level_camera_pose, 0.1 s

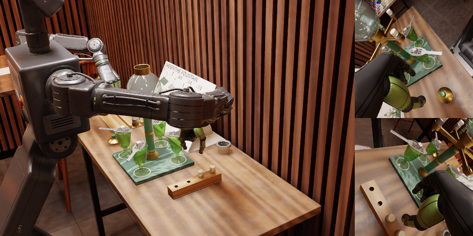R 6 709 1237, -1 100 0, -85 0 52, 31, tips 15 15 125, 15 79 126, 6 44 74, -10 41 66, -21 39 60. L -335 644 1586, 0 100 0, -49 0 87, 30, tips 15 -16 125, 15 -78 126, 7 -44 74, -10 -40 66, -21 -39 60. Base. Camera 858, -3 43 90, 100 7 0
R501677559499600500415500552031t500500500i500500500m500500500r500500500l500500500 L416661647500600500451500587030t500500500i500500500m500500500r500500500l500500500 B500500500

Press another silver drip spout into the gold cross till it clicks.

R507687558500600500415500552031 Ll501500499
